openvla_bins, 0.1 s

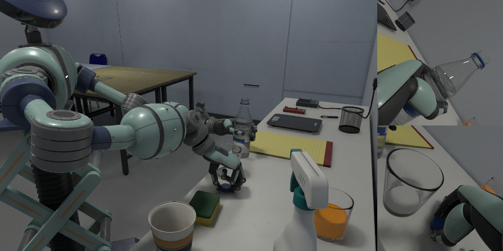R 106 173 779, 3 94 35, 100 0 -9, 23, tips 15 28 124, 24 66 125, 6 66 125, -10 43 56. L 192 24 916, 32 33 -89, -95 11 -30, 23, tips 16 -34 122, 21 -79 125, 4 -65 122, -13 -72 120. Camera 451, -2 -94 -35

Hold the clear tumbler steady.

128 128 128 128 128 128 26 128 122 129 128 131 128 128 130 127 128 128 128 128 128 128 128 128 128 22 128 128 128 128 128 128 128 128 128 128 128 128
